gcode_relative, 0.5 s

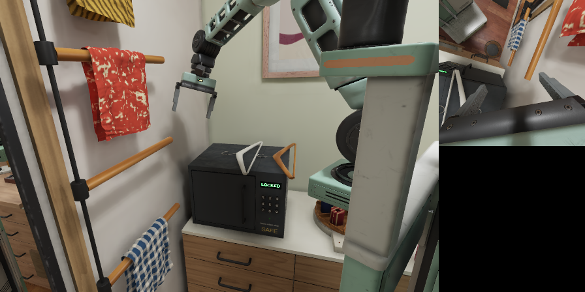R 745 -22 260, 10 28 -96, 40 87 29, 110. Camera 66 432 388, 73 -61 -30, -65 -76 -4

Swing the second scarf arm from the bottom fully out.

G91 G1 X49.5 Y43.7 Z-91.3 A2.9 B-4.4 C-9.0 S110.0
